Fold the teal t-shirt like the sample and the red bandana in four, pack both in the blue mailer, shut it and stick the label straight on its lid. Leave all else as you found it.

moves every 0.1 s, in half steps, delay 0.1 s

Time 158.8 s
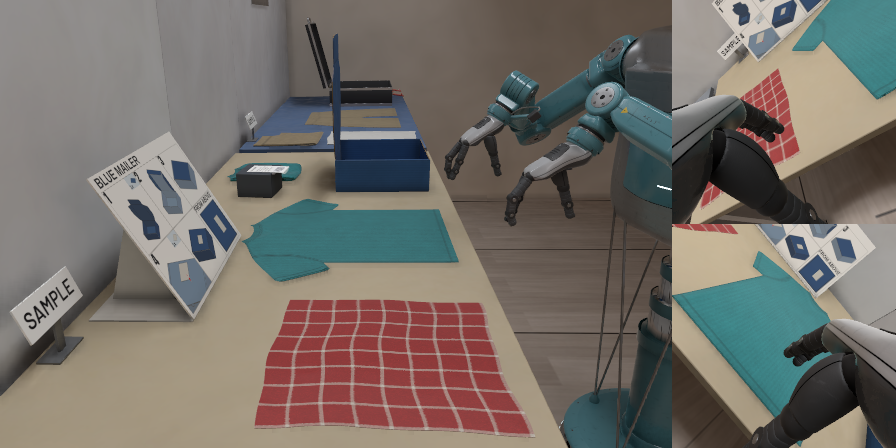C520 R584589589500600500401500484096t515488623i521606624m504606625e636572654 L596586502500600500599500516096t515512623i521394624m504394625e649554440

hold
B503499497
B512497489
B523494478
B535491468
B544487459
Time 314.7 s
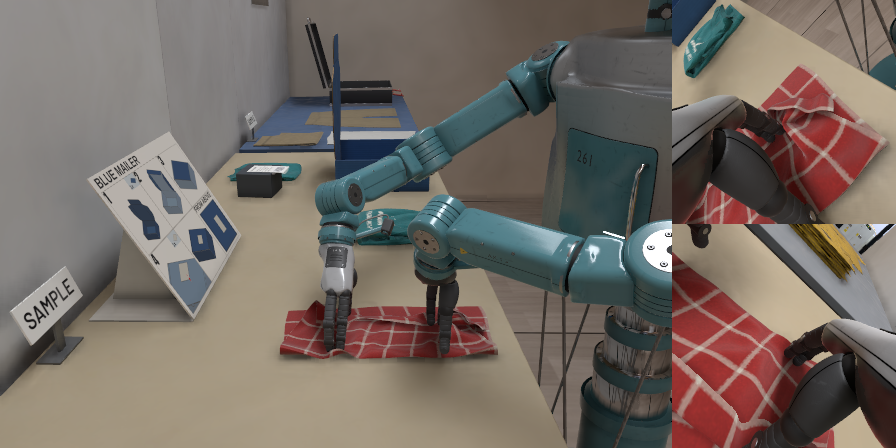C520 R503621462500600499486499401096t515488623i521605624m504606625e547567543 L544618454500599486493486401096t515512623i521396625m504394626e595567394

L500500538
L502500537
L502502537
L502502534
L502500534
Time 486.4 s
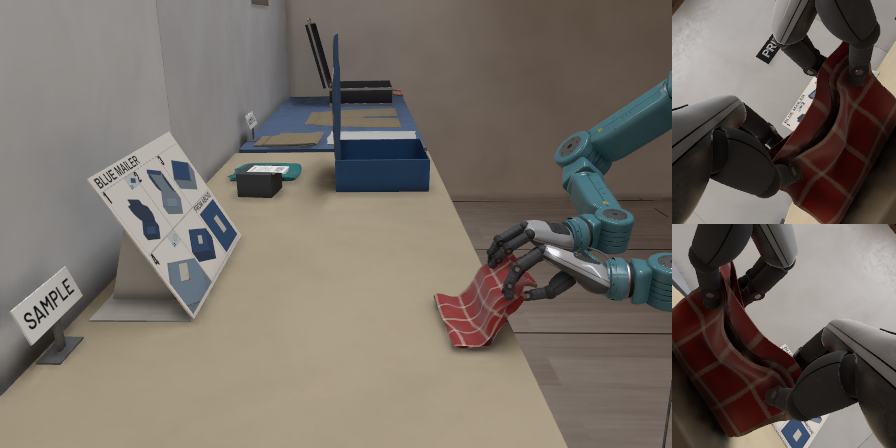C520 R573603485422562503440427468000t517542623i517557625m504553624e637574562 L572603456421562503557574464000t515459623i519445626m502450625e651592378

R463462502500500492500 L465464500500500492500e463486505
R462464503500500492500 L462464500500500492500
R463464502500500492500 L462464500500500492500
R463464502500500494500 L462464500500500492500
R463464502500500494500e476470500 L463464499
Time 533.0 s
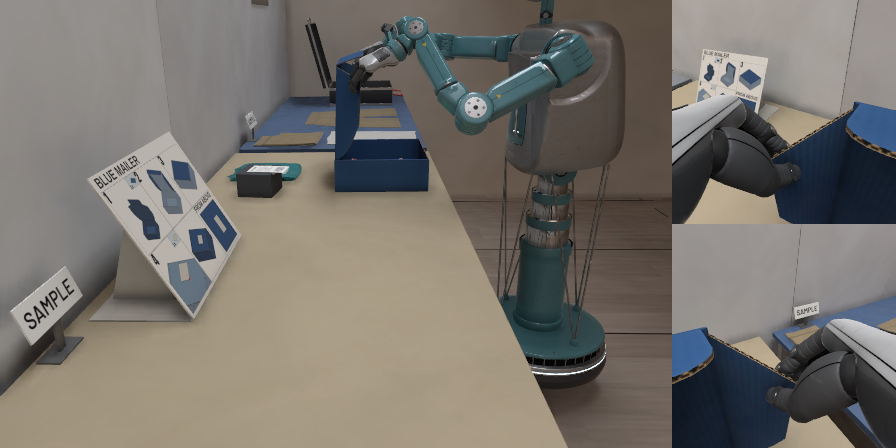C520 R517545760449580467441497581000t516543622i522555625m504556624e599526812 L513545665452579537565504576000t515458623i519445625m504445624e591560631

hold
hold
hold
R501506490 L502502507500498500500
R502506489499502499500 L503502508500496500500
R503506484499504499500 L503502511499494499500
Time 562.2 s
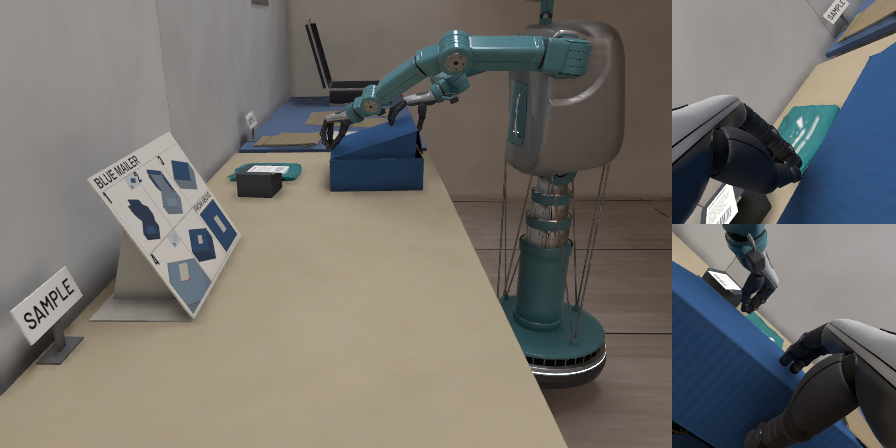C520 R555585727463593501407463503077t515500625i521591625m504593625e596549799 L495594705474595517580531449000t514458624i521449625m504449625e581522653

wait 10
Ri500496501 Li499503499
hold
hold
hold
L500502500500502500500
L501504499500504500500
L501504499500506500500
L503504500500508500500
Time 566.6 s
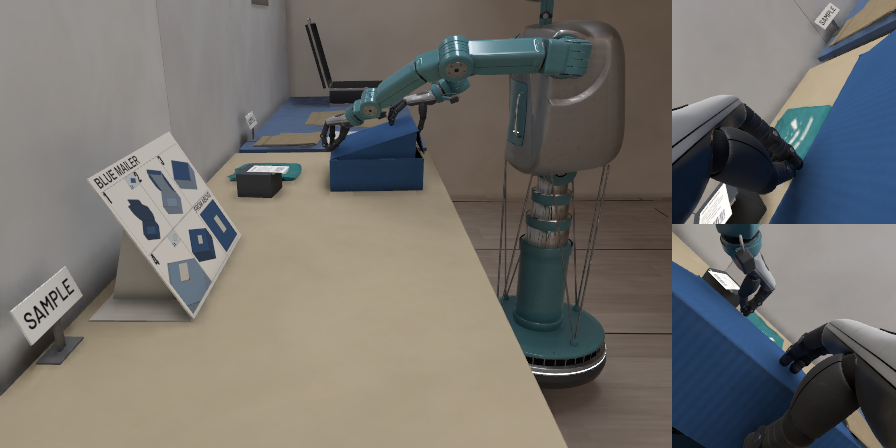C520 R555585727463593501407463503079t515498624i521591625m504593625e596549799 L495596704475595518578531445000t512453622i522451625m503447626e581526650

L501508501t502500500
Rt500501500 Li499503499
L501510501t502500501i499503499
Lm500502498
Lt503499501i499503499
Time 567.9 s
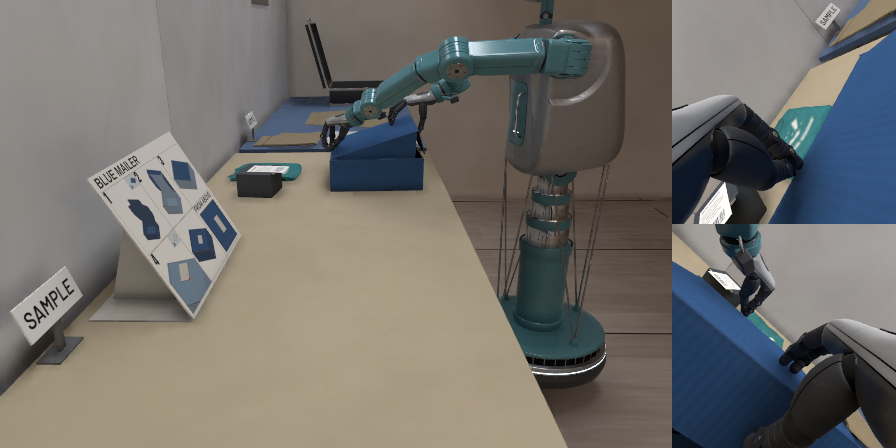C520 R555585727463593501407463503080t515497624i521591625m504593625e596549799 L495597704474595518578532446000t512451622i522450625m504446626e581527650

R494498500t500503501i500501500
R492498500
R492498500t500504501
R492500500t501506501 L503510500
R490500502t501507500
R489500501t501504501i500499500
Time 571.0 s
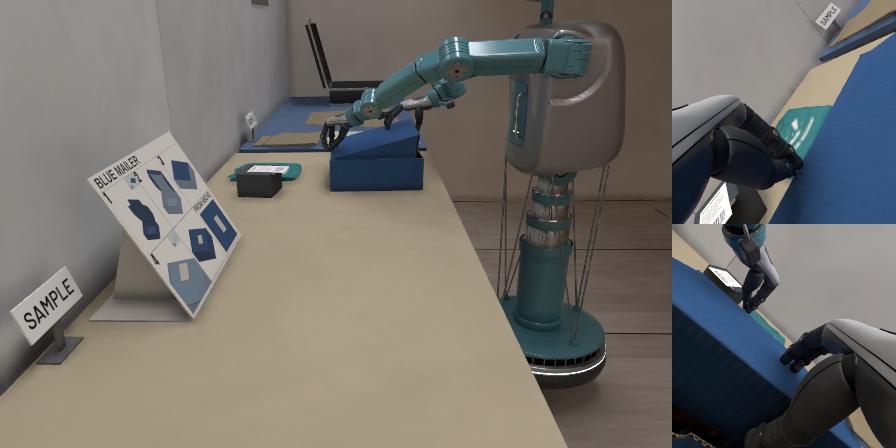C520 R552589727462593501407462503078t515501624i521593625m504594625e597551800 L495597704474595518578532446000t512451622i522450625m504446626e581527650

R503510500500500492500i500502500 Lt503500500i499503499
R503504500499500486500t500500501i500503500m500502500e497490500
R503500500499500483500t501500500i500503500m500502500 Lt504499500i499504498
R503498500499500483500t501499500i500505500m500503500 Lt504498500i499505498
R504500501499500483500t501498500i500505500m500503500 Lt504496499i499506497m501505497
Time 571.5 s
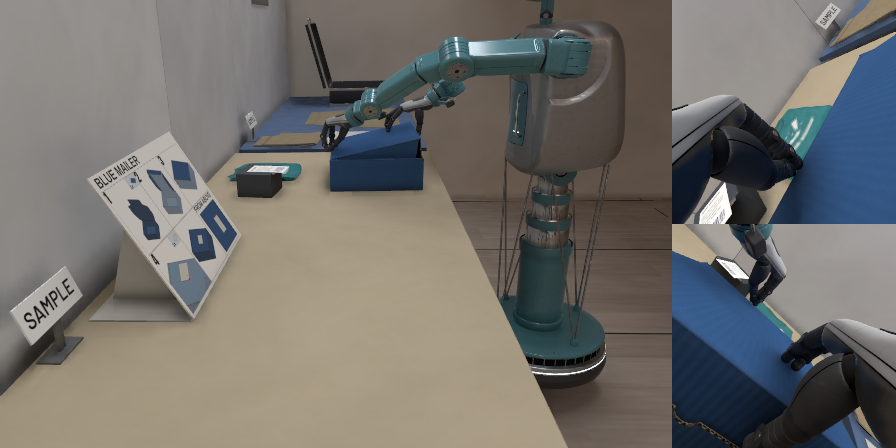C520 R554590727470595501405470504085t515498625i521597625m504598625e597551800 L495597704474595518578532446000t512451622i522450625m504446626e581527650

R506500500499500483500t500496500i500504500m500503501 L503512500t504495498i499507497m501506497
R506502500499500483500t500495500i500503500m500504501 Lt504495498
R506502500499500483500t499496499i500501500 L503510500t504492497i498509496m500507496
R503502500501500484500t500496499i500501500m500504500 Lt504491496i498510496
R503504500499500486500m500503500 Lt504490496i498511495m501508496
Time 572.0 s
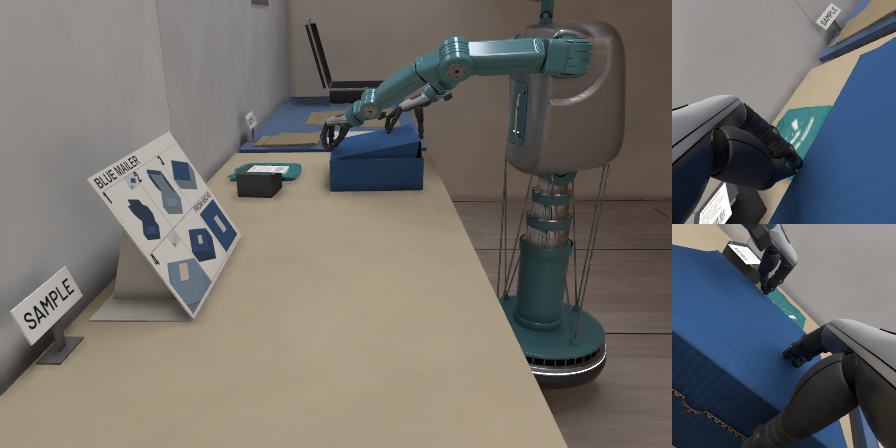C520 R556590727484599500401484504096t515492624i521603625m504605625e596549800 L495597705474595518578532446000t512450622i521450625m504446626e581527650

R501504499499500489500 L501512499t505489495m501508496
R500504500t500499500 Lt505489495i499512495
R500502500500500497500 L501510499t505488495i498512495m501509496
Rm500499500 Lt504495498i499508497m501506497
Rm500498500 L503512500t502503501i499502500m500503499
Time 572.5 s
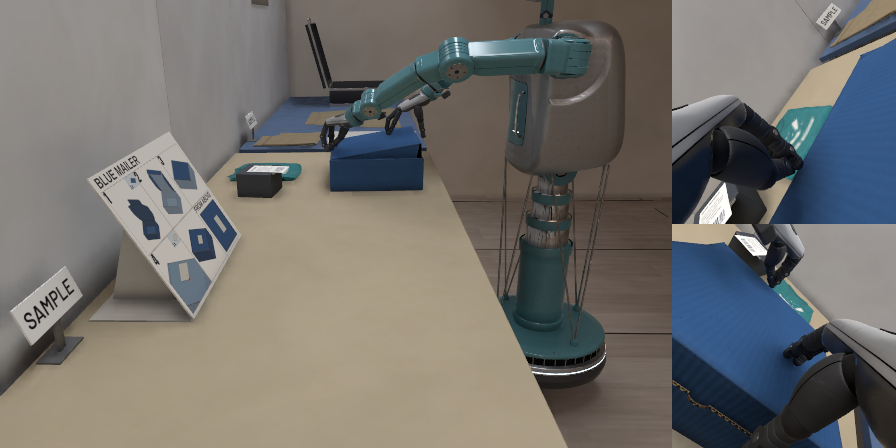C520 R557590727490600500401490504096t515489624i521604625m504607625e596549799 L495597705474595519578532446000t512450622i521451625m504446626e581527650

Lt503504501i501502500m500503499
Rm500497500 Li501502500
Rm500497501 Lt502503500m500502499
Rm500496501 Lt502500500i500504499m500503498
R500506500m500496501 Lt502499500
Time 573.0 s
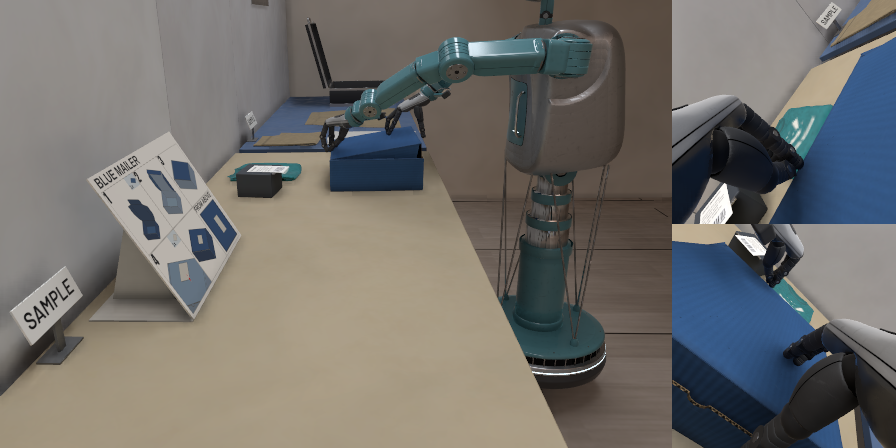C520 R557590727490600500401490504096t515490624i521604625m504607625e596549799 L494597704474595518578532446000t512453622i523450625m503447626e581527650

R500512500m500495501 Lt503499500m501503498
R500514500
R500514500e499500501 Li498504498
R503514500 Lt503498500m501504498
R501514501m500497500
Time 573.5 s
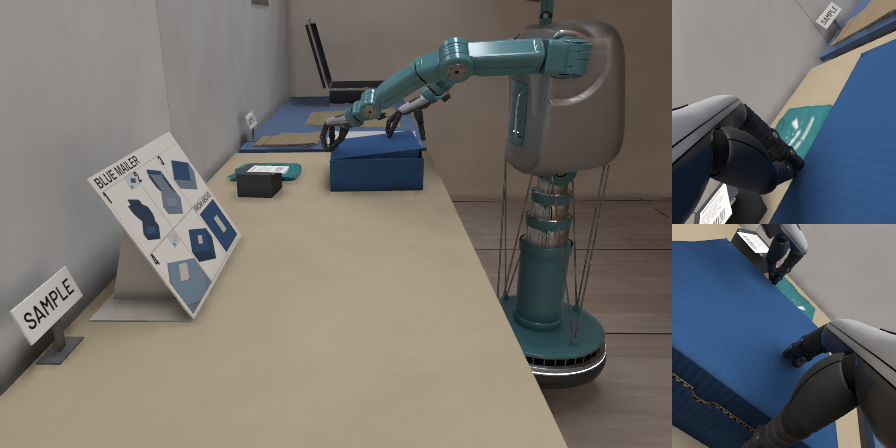C520 R557593727490600500401490504096t515490624i521604625m504604626e596550799 L495597704474595518578532446000t512452622i522452625m504447626e581527650

R501514501 L504510501
R500514500 Lm500504498
R501512499
R501512499m500498500
R500512500
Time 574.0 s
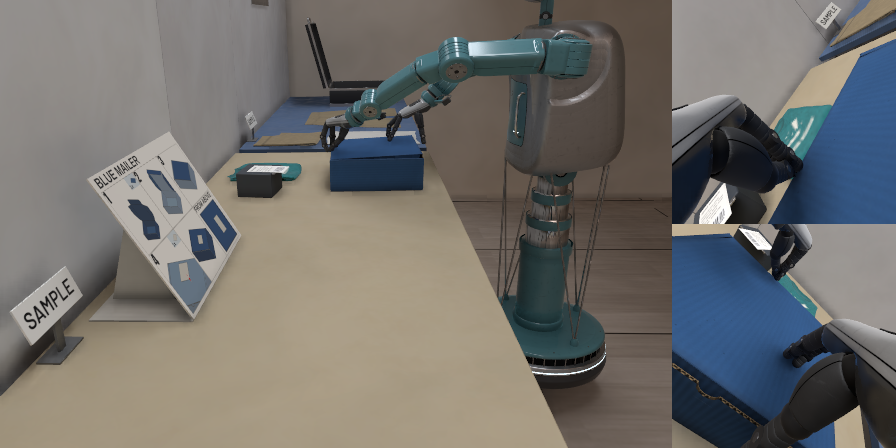C520 R557596727490600500401490504096t515490624i521604625m504604625e596551799 L495597704474595518578532446000t512452622i521452625m504447626e581527650

R500512500
R500510500
R500508500m500498501
R500508500
R500508500 L503512500
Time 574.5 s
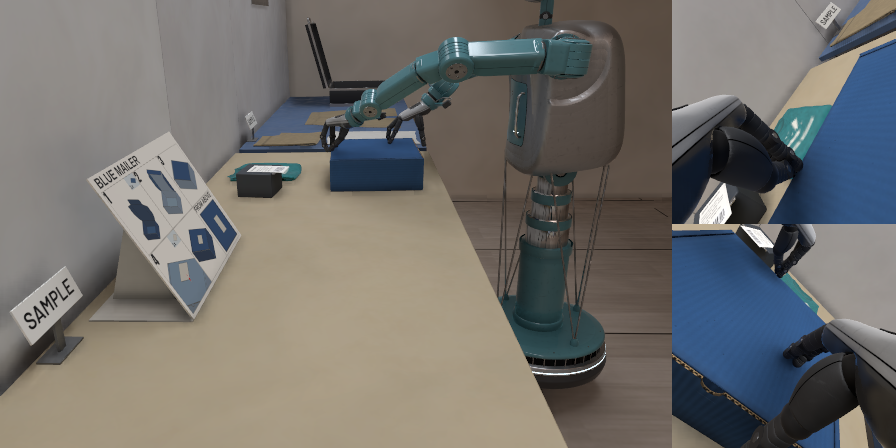C520 R557598727490600500401490504096t515490624i521604625m504604625e597552799 L495597704474595518578532446000t512452622i521452625m504447626e581527650

R500508500
R500508500
R500508500
R499508501
R497508500m501498500
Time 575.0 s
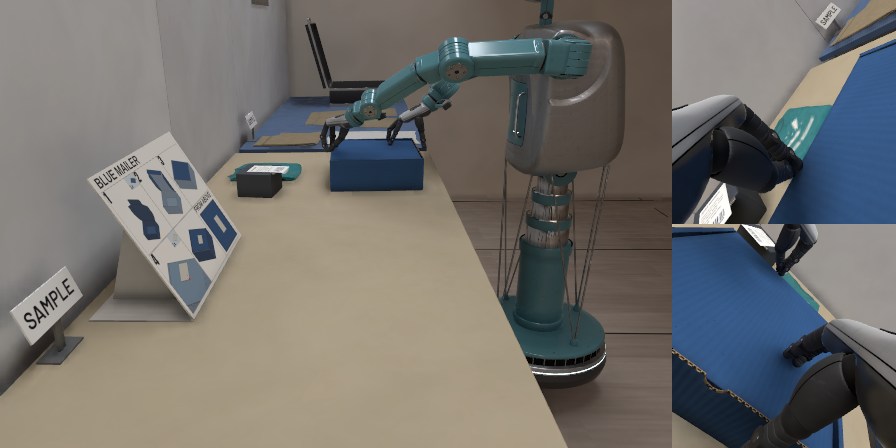C520 R558599727490599500401490504096t515490624i521604625m504605625e597553799 L495597704474595518578532446000t512452622i521452625m504447626e581527650

R497508500
R500510500
R500510500
R500510500
Rm500498501
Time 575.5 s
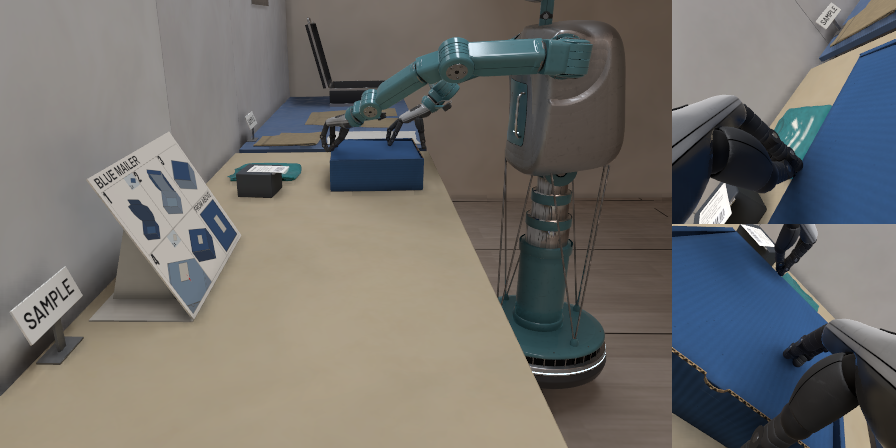C520 R557599727489599500401489504096t515490624i521604625m504604625e597553799 L495597704474595518578532446000t512452622i521452625m504447626e581527650

hold
Rm500498502
R500508500m500498501 L503510500
R500502500t500501500i500499500 L504504501
R499494501t500502501i500498501m500496501 L504498501
R500482500t500504501i500497501 L506486500t504502501i500499500m501502498
R500468500t500504500i500496500m500497500 L506474500t504505502i500497501m501501499
R499466499500494497500t500503501i500498501m500501500 L504468498501500501500t504510502i500492501m500496499
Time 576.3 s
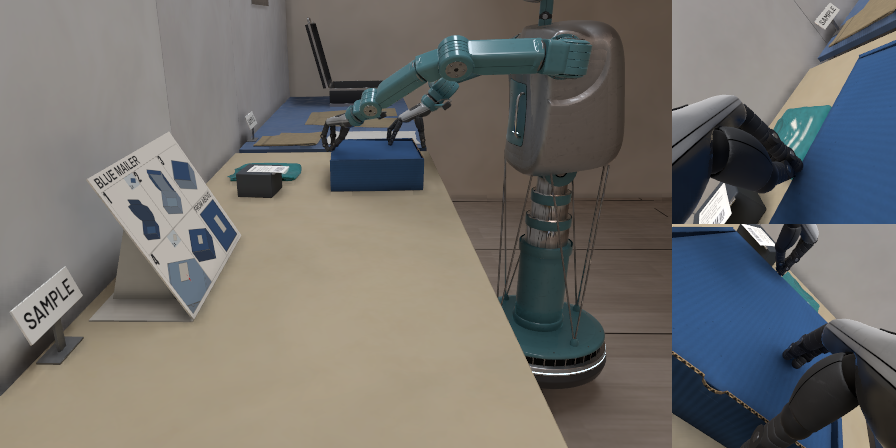C520 R558598727490600500401490504096t515491624i521602625m504601626e597553799 L495596704475595518578531445000t511453622i521453625m504447626e581525650

R497470500501490499500t500510502i500495501m500499500e498474511 L506470497503500503500t504507502i500496500m500500499
R496474502501484499500t500503500i500498500m500496500 L505470494503500506500t504511502i500491501m500496499
R496476502500482497500i500497499m500496499 L508472491503500506500t503504501i500494500m500499500
R493478505500480497500t500498499i500499499m500496500 L509474487505500507500t502505500i500490500m500495500
R492480506500480497500t500502499i500498499m500495500 L509474484505500507500t500501500i500493500m500499500
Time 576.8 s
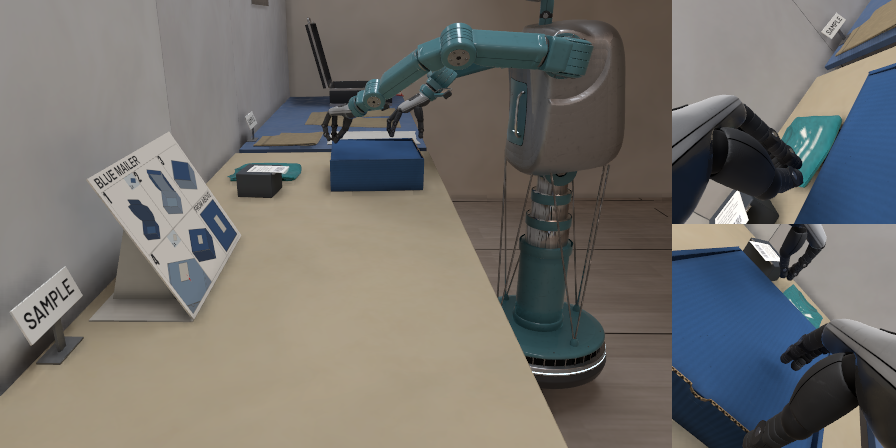C520 R557590727492600500401492493084t515498625i521596626m504598625e597547802 L497588703471594520577535446003t515463624i521448626m504443625e581517645

R489480506500480500500t500504500i500496500m500495500 L509474478505500507500t500504500i500493500m500496500
R486480506500480500500i500495500m500495500 L510476474505500507500i500497500m500498500
R486482506500478497500t500504500i500495500m500495500 L511476470506500505500t500504500i500497499m500497500
R483484509500478497500t500504500i500495500m500495500 L511478467506500505500i500498500
R481484509501480499500t500504500i500495500m500495500 L512480463505500507500t500503500i500497500m500497500
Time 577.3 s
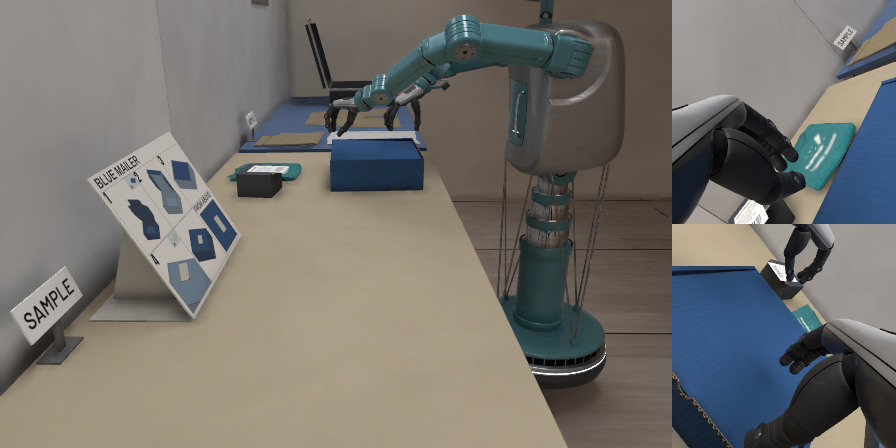C520 R554585729494600499404494474075t516501625i521591625m504591625e599543807 L499581697465591524574542448013t515467624i521440625m504439625e583513634

R479486511501480499500t500504500i500495500m500495500 L511480458505500507500i500497500m500497500
R478486510499480499500t500504500i500495500m500495500 L512482454505502507500t500502500
R476488511499480499500t500504500i500495500m500495500 L513484453503502506500t500502500i500497500m500498500
R475490513501480499500t500504500i500495500m500495500 L515486448504500504500t500502500m500498500
R474492514501480499500t500506500i500495500m500495500 L514486446506500505500t501503500i500497500m500497500
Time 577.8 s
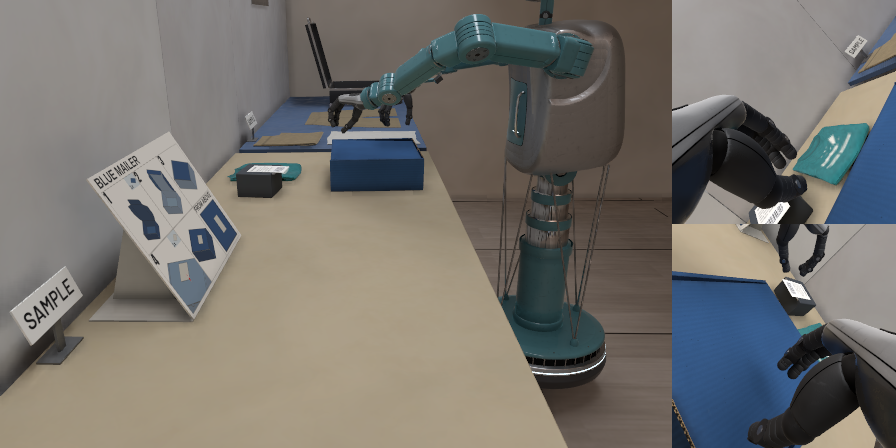C520 R549581732495600498410495457061t516507625i521583625m504583625e600539811 L502576686460587527571549449020t515470624i521436625m504436625e587513619

R471492514499480499500t500504500i500496500m500495500e502484507 L516490441505500507500
R471494514499480499500t500504500i500495500m500495500 L516492441505500507500t500503500i500498500m500498500
R474496514501482499500t500504500 L516494444506500505500
R475498513501484499500t500504500i500497500m500497500 L513496450504500504500i500499500m500499500
R481500509500488500500t500504500 L509498460503500503500t500501500
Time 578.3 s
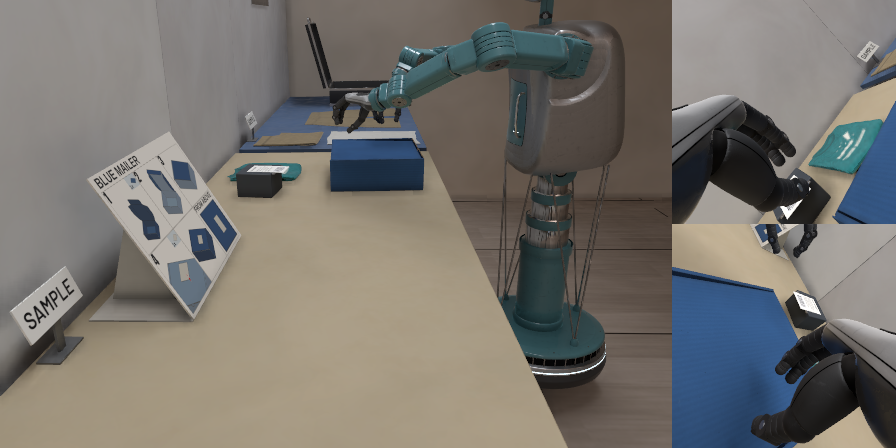C520 R542579735497600498419497441048t516513625i521576625m504576625e601536813 L506572672455584531568555452026t515474624i521432625m504432625e595518603

R485500508500492500500t500505500 L507500471
Rt500505499i500496499m500498499 L503500484501500501500
Rt500502500i500499500m500499500
hold
Rm500501500
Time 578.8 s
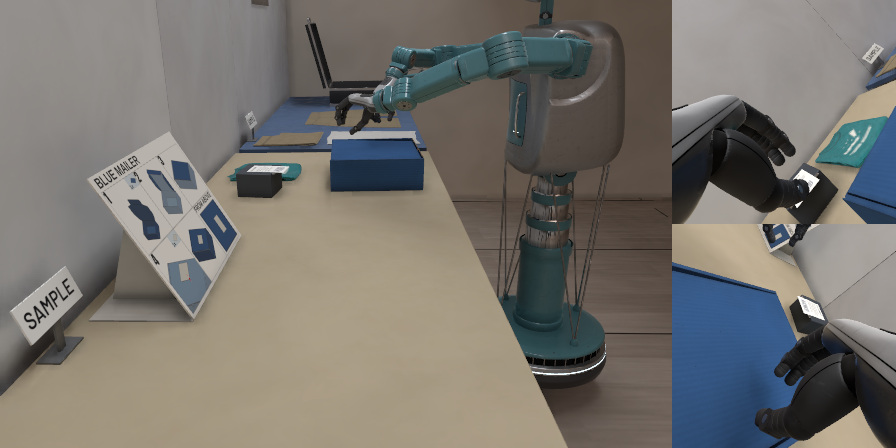C520 R538579737498600498423497436039t516520624i521573625m504574625e600536812 L508572665453582533567557453028t515475624i521432625m504432625e600521597

hold
hold
L500502500
L500502503
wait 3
L500502500
L502504504500502500500
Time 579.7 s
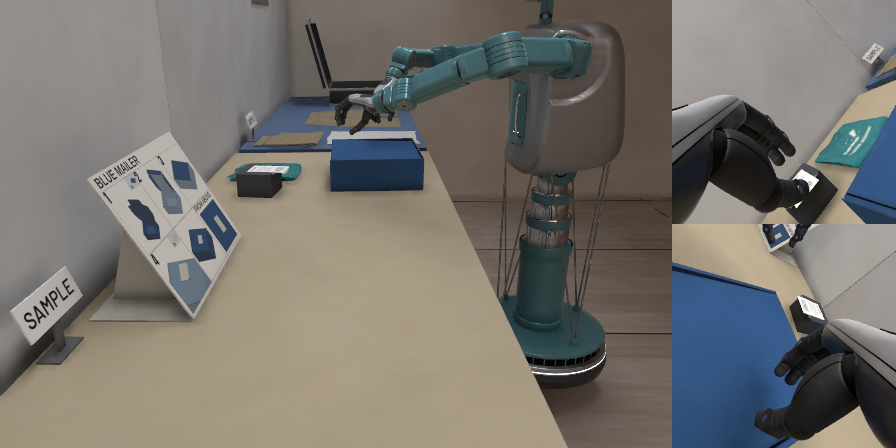C520 R538579737498600498423497436041t516519625i521574625m504575625e600536812 L508572665453582533567557453028t515475624i521432625m504432625e599521597

L505508513500504500500
L508514521503506500500
L510516528504508501500
L511520532506510500500
L514520535507510501500e503556500
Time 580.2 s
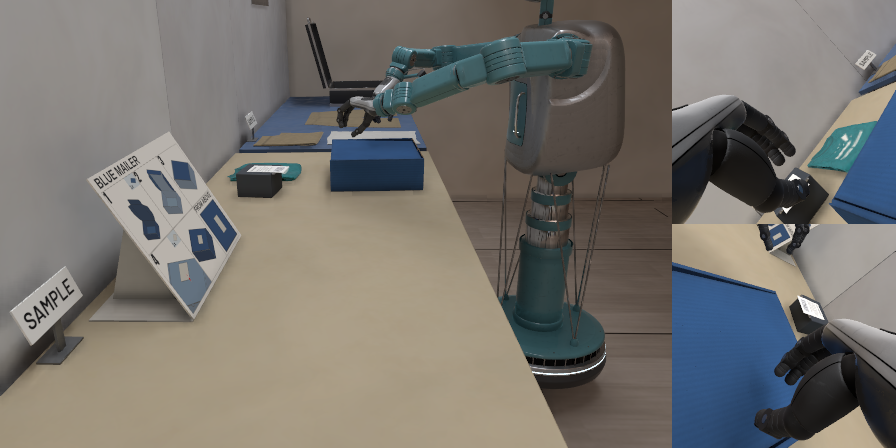C520 R538579737498600498423497436041t516519625i521574625m504575625e600536812 L509575669454582536565558451028t515475624i521432625m504432625e599526597

L517520532509510502500e507566498
L517518526512510505500
L513514515512508508500
L510510504513506512500
L508506491515502513500
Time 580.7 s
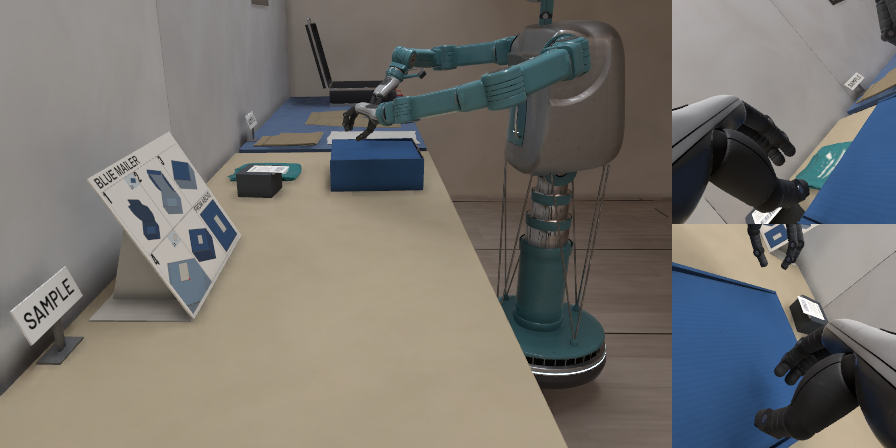C520 R538579737498600498423497436041t516519625i521574625m504575625e600536812 L513579677456577546559564451028t515475624i521432625m504432625e601541597

L503508476513498515500e535568494
L500506465512494516500e538558494
L496502453511488518500e542558495
L497504443508486518500e544552494
L497504443505486515500e538540494
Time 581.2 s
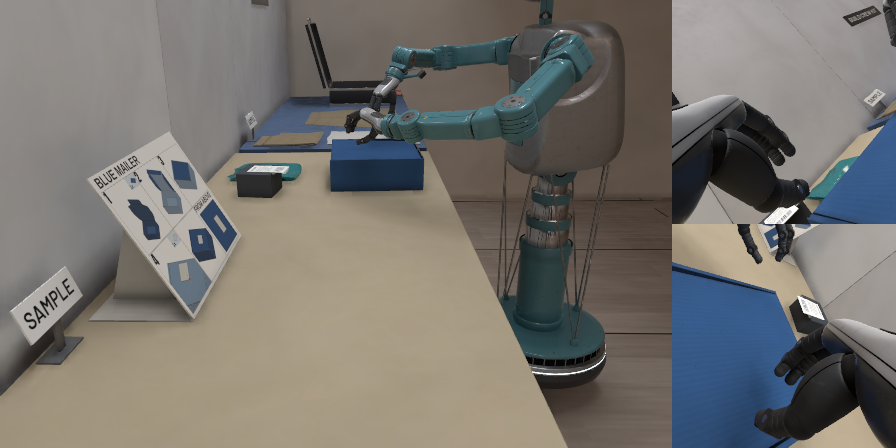C520 R538579737498600498423497436041t516519625i521574625m504575625e600536812 L513580670445565552551576460028t515475624i521432625m504432625e610558595

L496506448503486514500e534534496
L498506455501488511500
L498504463500490508500
L499502477
L500502492
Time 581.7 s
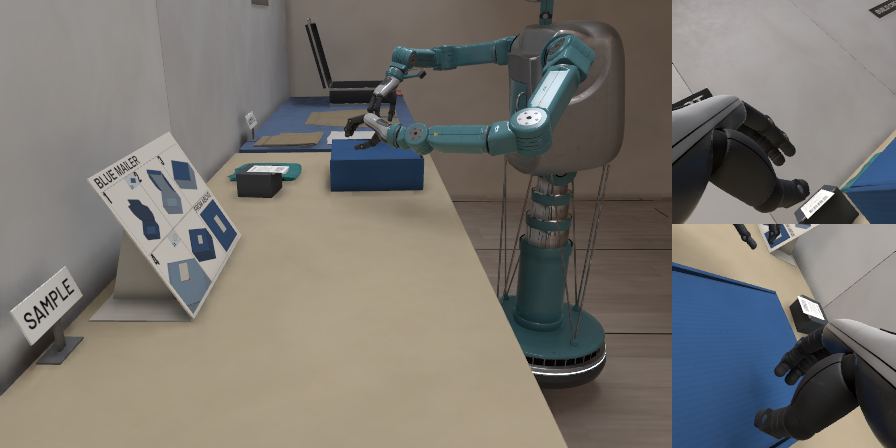C520 R538579737498600498423497436041t516519625i521574625m504575625e600536812 L512581657432556547546583468028t515475624i521432625m504432625e619566594

hold
hold
hold
B503500500
B513500500
B528500500
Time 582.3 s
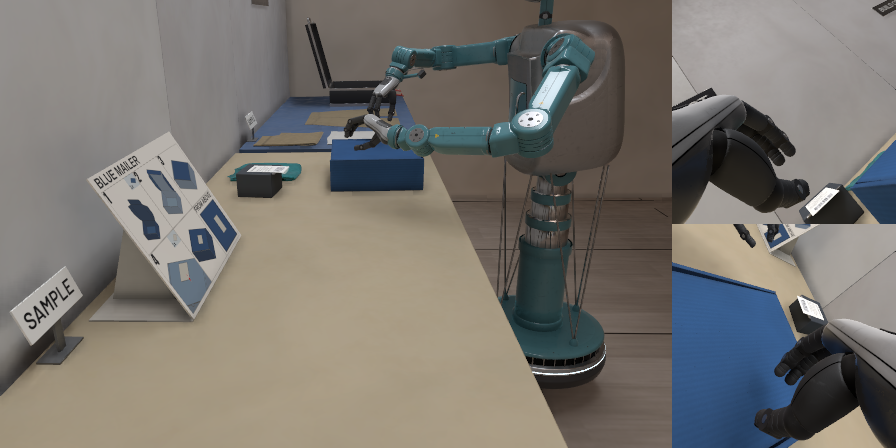C520 R538579737497600498423497436041t516519625i521574625m504575625e600536812 L512581656431556547546583469028t515475624i521432625m504432625e619566594

B543500501
B553500501
B557500501
B555500500
B549500500
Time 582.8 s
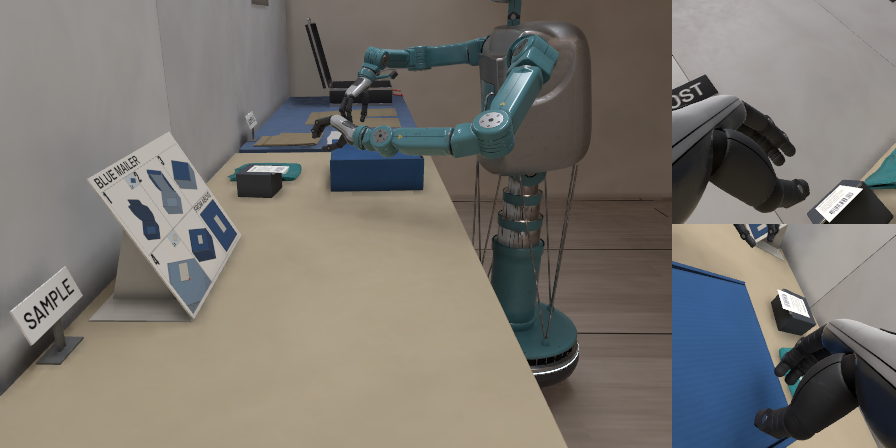C520 R512579737498600498424497436041t516519625i521574625m504575625e577536813 L486581657431556547546583469028t515475624i521432625m504432625e596567595

B539500501
B526500501
hold
hold
hold
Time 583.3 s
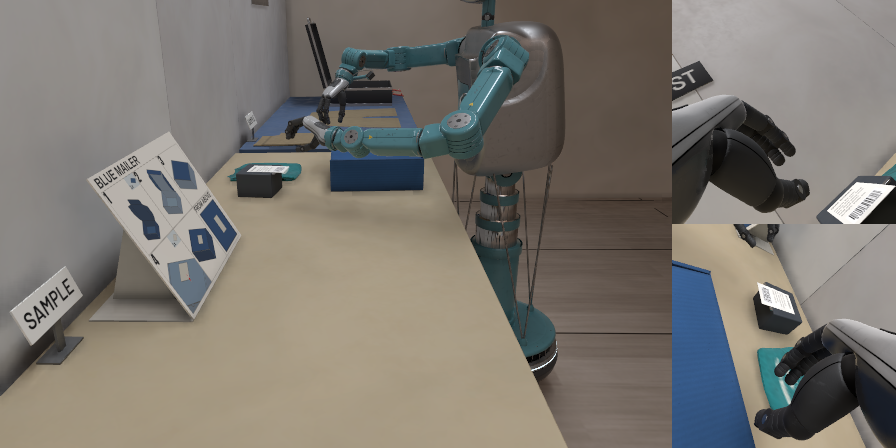C520 R496579738498600498424497436041t516519625i521574625m504575625e558536813 L470581657432556547547583469028t515475624i521432625m504432625e578566595

hold
hold
hold
hold
hold
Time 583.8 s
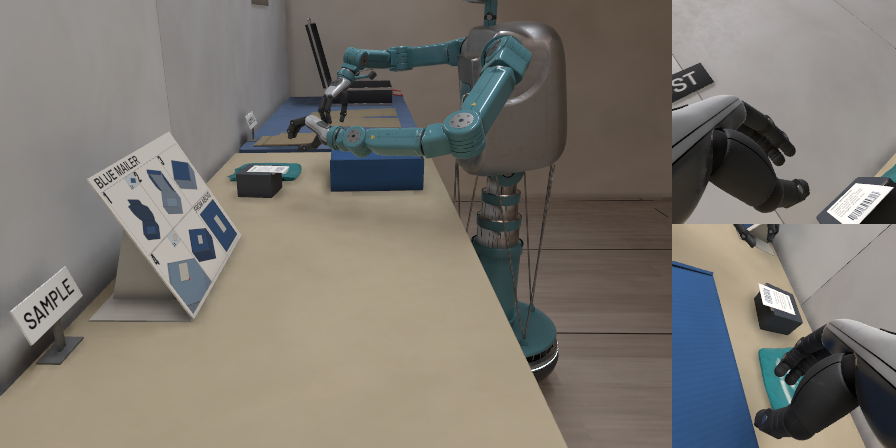C520 R497579738498600498424497436041t516519625i521574625m504575625e559536813 L472581657431556546546583469028t515475624i521432625m504432625e578566595

hold
hold
hold
L500506503
L500516506
L499526510
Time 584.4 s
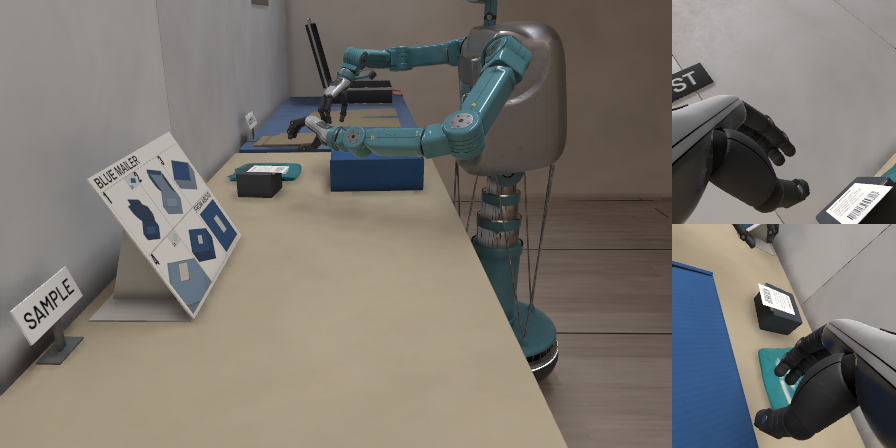C520 R497579738498600498424497436041t516519625i521574625m504575625e559536813 L471582657431556546546583469028t515475624i521432625m504432625e578567595

L498532514
L495538517
L494542519
L492544520
L491546519
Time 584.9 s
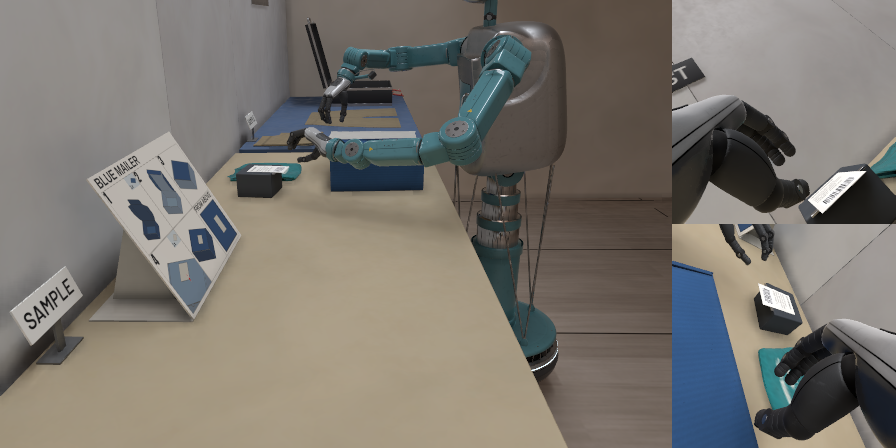C520 R497579738498600498424497436041t516519625i521574625m504575625e559536813 L470591661431556547546583469028t515475624i521432625m504432625e577572600

L490544517
L487544518
L481544518
L477542517t500499500
L471526517t500495500i500502500m500501500
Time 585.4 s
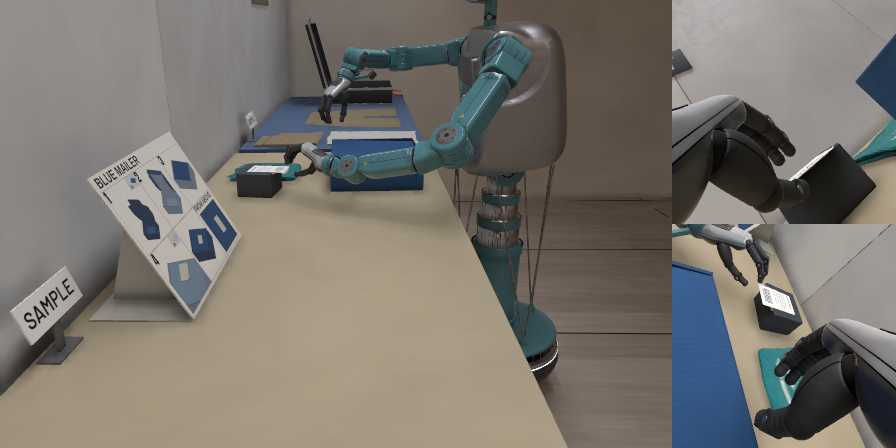C520 R497579738498600498424497436041t516519625i521574625m504575625e559536813 L466603666431556547546583469028t515475624i521432625m504432625e574577609

L468512520t500498500
L467502521t500497500
L470502521t500501500m500501500
L474500517
L481500512
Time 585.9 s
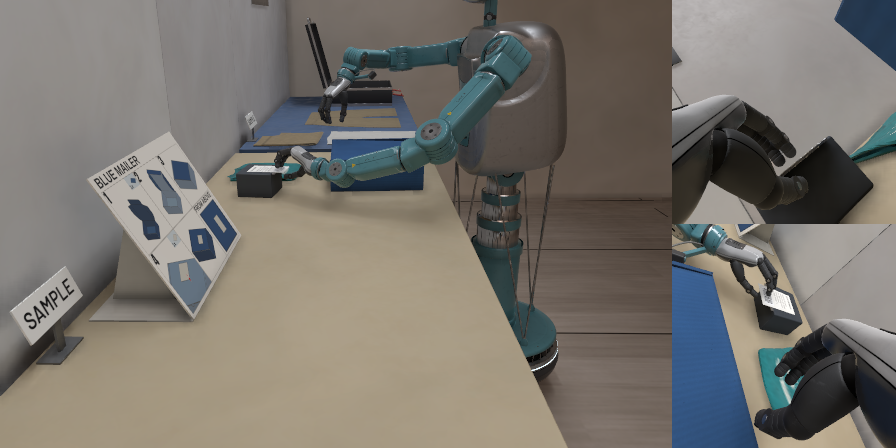C520 R497579738498600498424497436041t516519625i521574625m504575625e559536813 L458606671431556547546583469023t515472624i521434625m504433625e565576619

L489500506
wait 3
L500500500
hold
hold
L500498500
Lt500496500i500502500m500501500
L500496500t500498500m500502500
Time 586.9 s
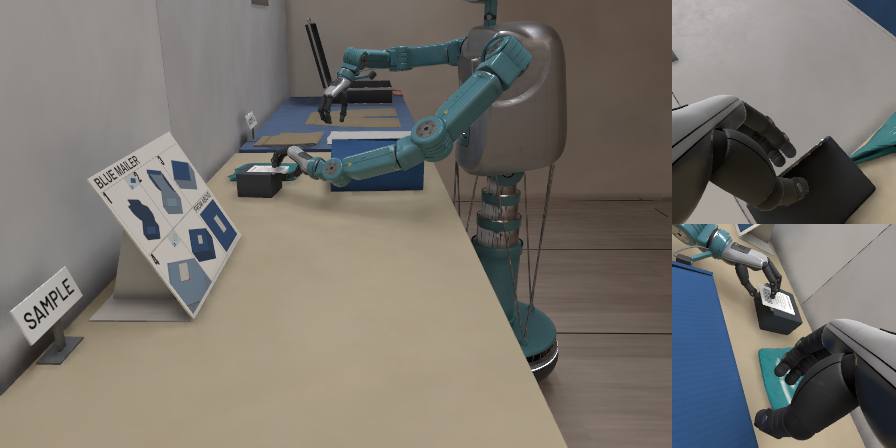C520 R497579738498600498424497436041t516519625i521574625m504575625e559536813 L456606673431556546546583469024t515473624i521434625m504433625e563575622

Lt500496500i500504500m500505500
L500498500t500496500i500504500
Li500504500m500505500
Lt500496500i500505500m500505500
Lt500498500i500502500m500502500
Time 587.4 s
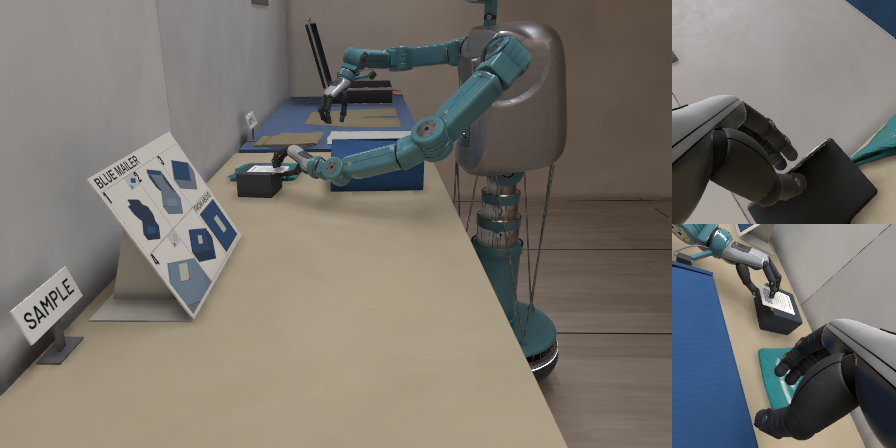C520 R497579738498600498424497436041t516519625i521574625m504575625e559536813 L456605673431556547546583469014t515467624i521439625m504438625e563575622

Lt500496499i500502499
Lt500499500i500502500m500501500
Lt500498500i500502500
Lt500494498i500504499m500503499
Lt500499500i500501500m500501500
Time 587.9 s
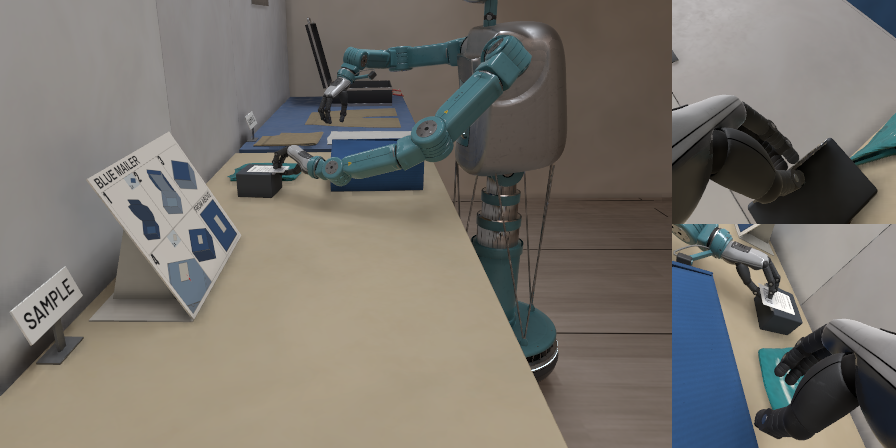C520 R497579738498600498424497436041t516519625i521574625m504575625e559536813 L456605673431556546546583469007t515464624i521442625m504442625e563575622

Lt500498500i500501500
Lt500497499i500504499m500501499
Lt501491497i500507497m500503498
Lt501490496i499507497
Li499508497m500503499
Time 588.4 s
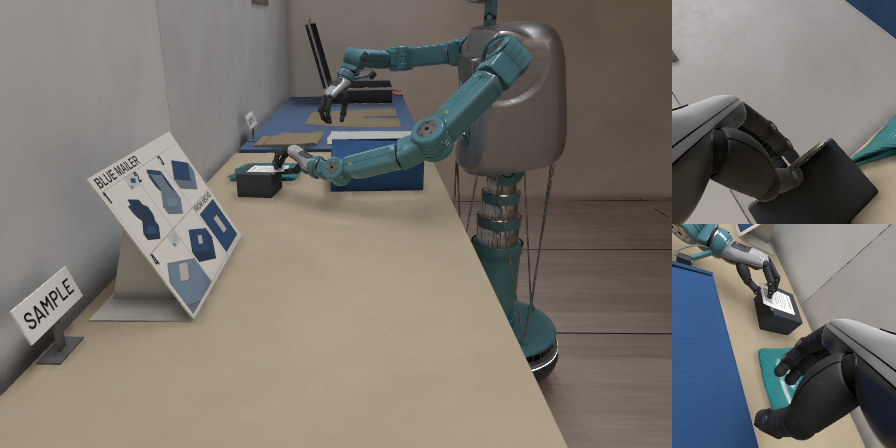C520 R497579738498600498424497436041t516519625i521574625m504575625e559536813 L456605672431556547546583469001t515460623i521444625m504443624e563575622

Lt501494498
hold
Li500508497
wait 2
L500502500t500495498
L499498501
L497496500
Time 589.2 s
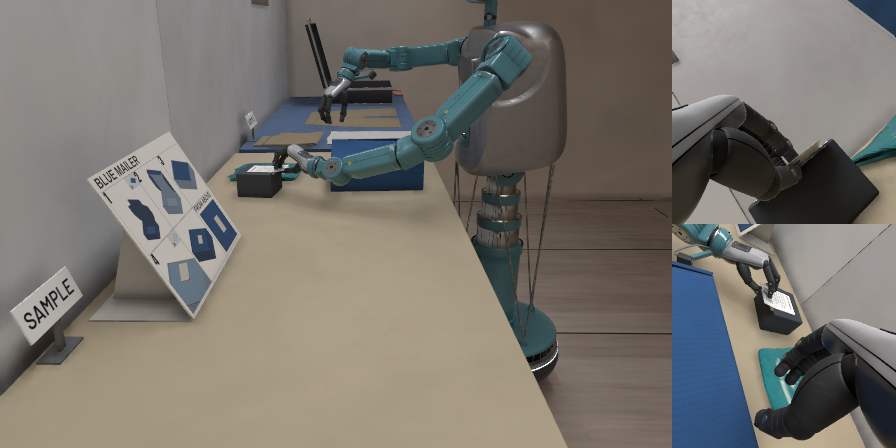C520 R497579738498600498424497436041t516519625i521574625m504575625e559536813 L456605673431556547546583469000t516458622i521444625m504444624e563575622

L497492500
L494490500
L494488500
L494488500
L494486500t500492498i500504499
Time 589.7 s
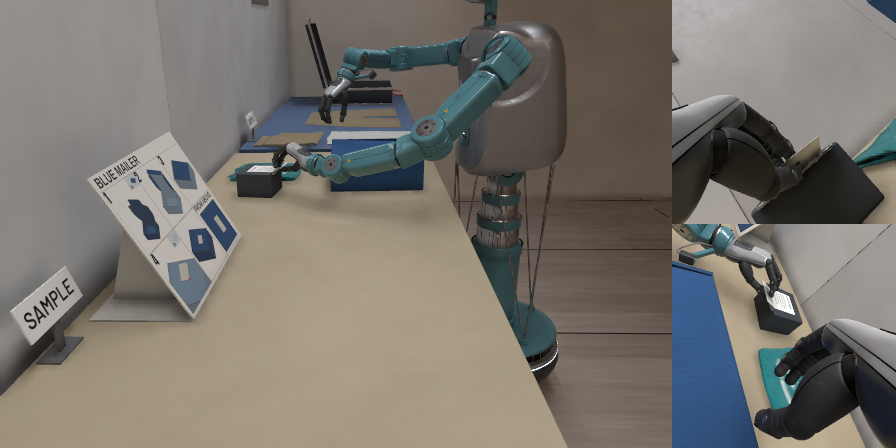C520 R497579737498600498424497436041t516519625i521574625m504575625e559536813 L456603673432556546547583469000t516460623i521447624m504446623e563574621

L493484502
L493482502
L501502501t499488496
hold
Lt499487496i499503499m500501500
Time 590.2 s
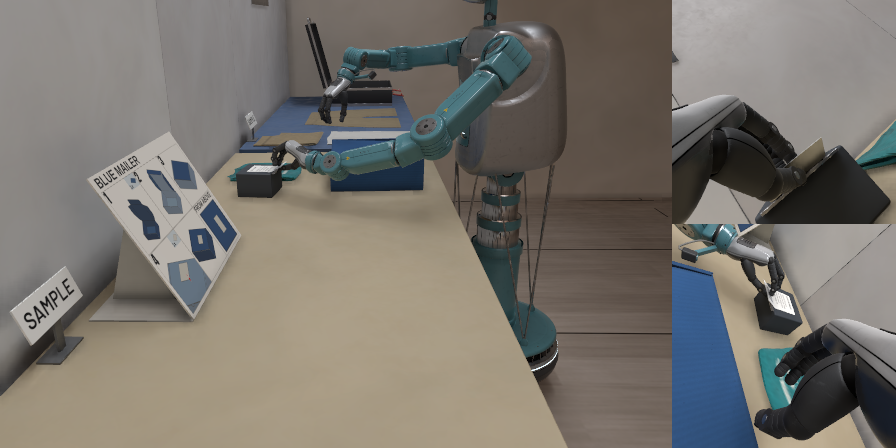C520 R497579737498600498424497436041t516519625i521574625m504575625e559536813 L455602672432556546547583469000t517463624i521449623m504446623e562573620

Lt500490496i499505498
hold
Lm500501500
Lt500490497
L499496501
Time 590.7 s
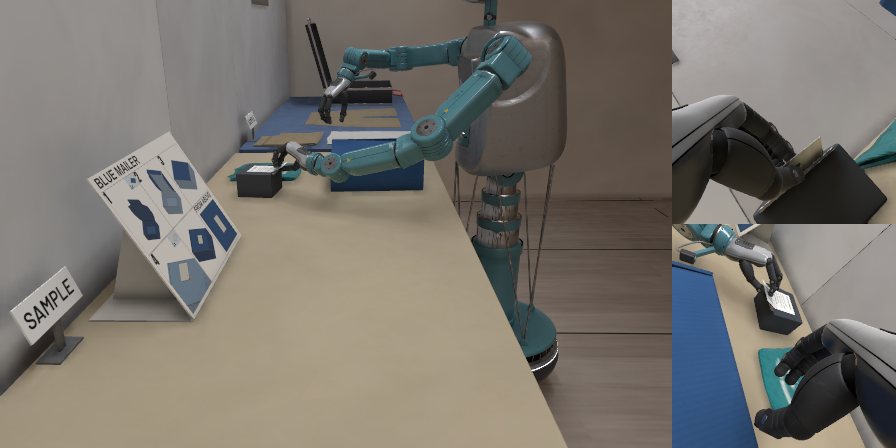C520 R497579738498600498424497436041t516519625i521574625m504575625e559536813 L456603672432556546547583469000t517461624i521449623m504447623e563574621

L499494501
L499492501
L499492501t500489496
L499490501t500488496
L499490501i500503499
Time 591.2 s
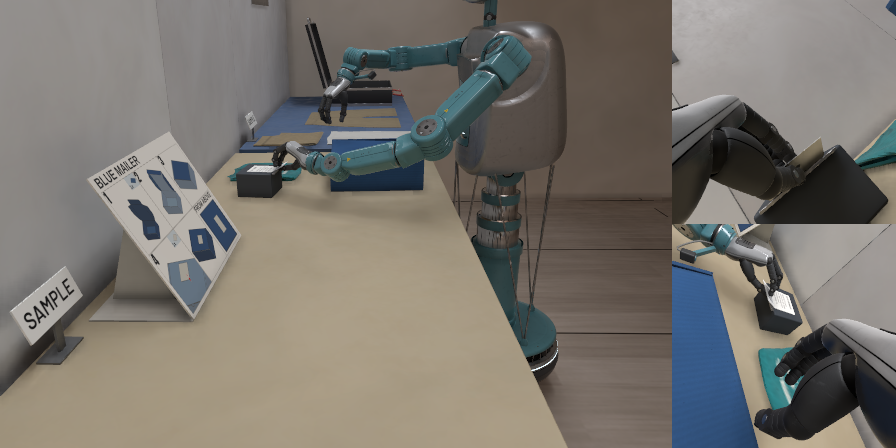C520 R497579737498600498424497436041t516519625i521574625m504575625e559536813 L456602673432556546547583469000t517462624i520450623m504448623e563574620

L499488501
L499488501
L499486501
L500486500
L503500500
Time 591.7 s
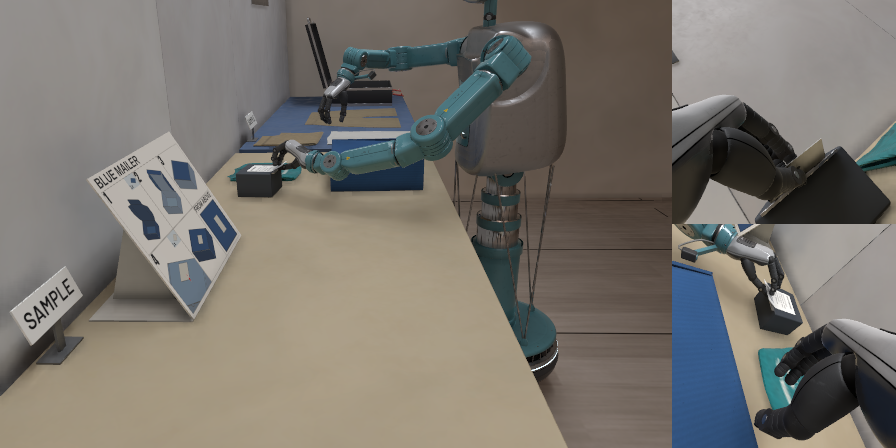C520 R497579737498600498424497436041t516519625i521574625m504575625e559536813 L455601673432556546547583469000t517464625i521451623m504448623e562573620

Lt500485495
hold
hold
hold
hold
L500498500
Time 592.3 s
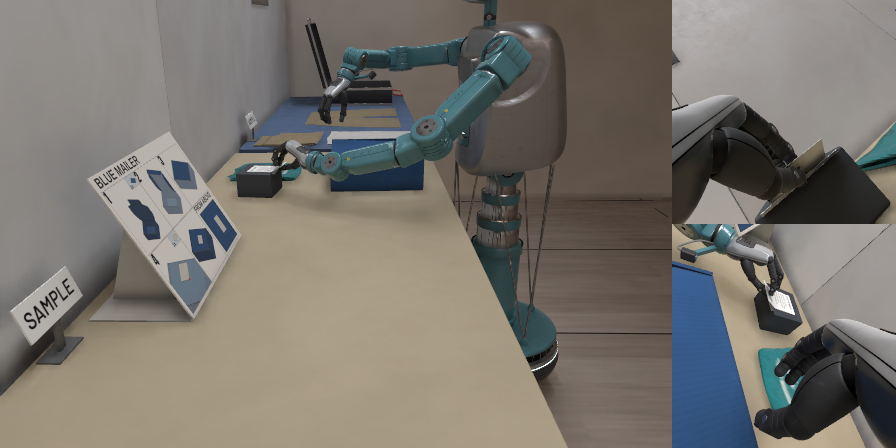C520 R497579737498600498424497436041t516519625i521574625m504575625e559536813 L455602673432556547547583469000t517464625i521451623m504448623e563573620

L501500501
L503502500
L504504498
L506502500
L506500500
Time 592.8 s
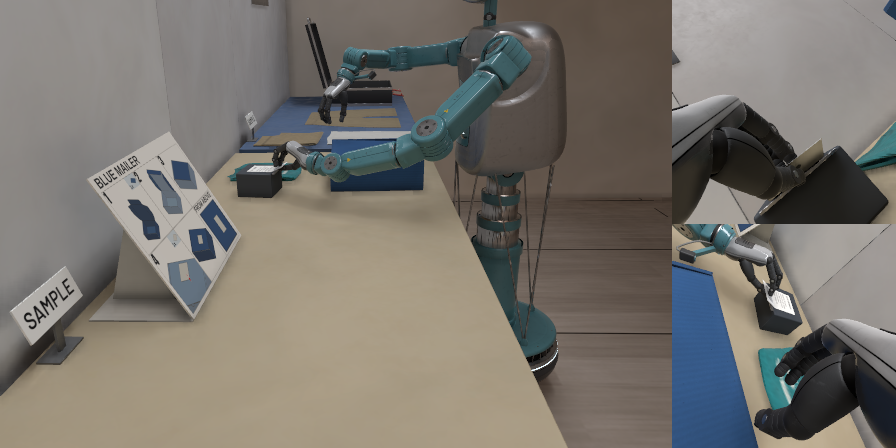C520 R497579738498600498424497436041t516519625i521574625m504575625e559536813 L456602673431556547546583469000t516463625i521450623m504448623e563574620

L506498500
L508498500
hold
Lt501487495i500504498m500501500
Lt500490496i500506498m500502499
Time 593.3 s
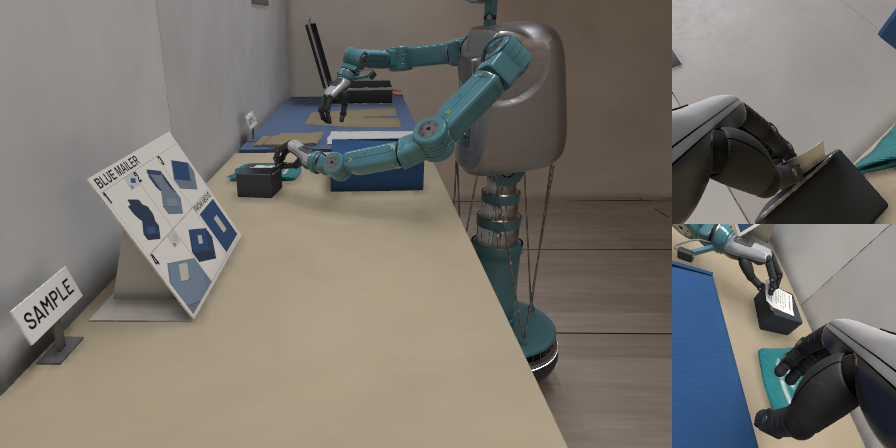C520 R497579738498600498424497436041t516519625i521574625m504575625e559536813 L457601673431555547546583469000t516459624i521449624m504447624e564574619

Lm500503499
Lt500491497
hold
L500500500
L500496500
